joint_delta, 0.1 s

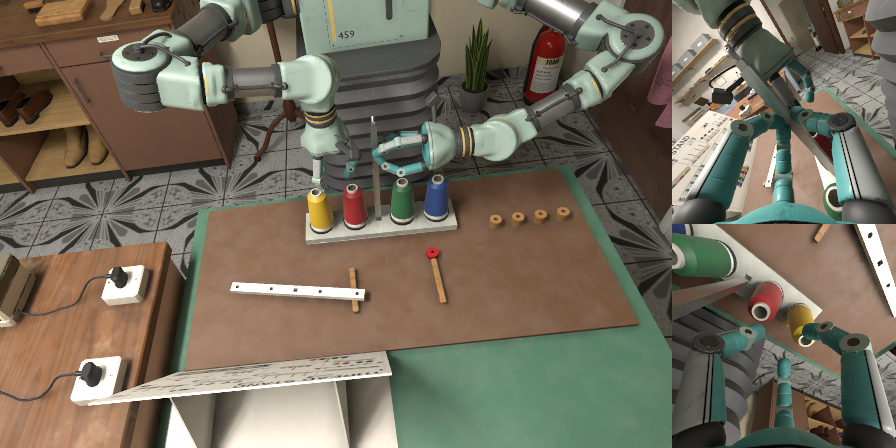R joints 97 32 -104 132 -120 94 -22, 350 -111 183, -1 0 -100, 7 -100 0, 49, tips 0 -33 146, 28 16 147, -28 16 147. L joints 73 48 -110 120 20 27 111, 359 -9 237, -4 -100 -3, -100 4 -9, 5, tips 0 16 145, 2 -6 145, -8 -5 143. Torso joints 421. Base. Camera 1073 -63 878, -64 -5 -76, 6 99 -12

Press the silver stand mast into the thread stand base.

R500500500500500500500501t500500500i500500500m500500500 L500498497489495510500518t500474484i473521472m525515479
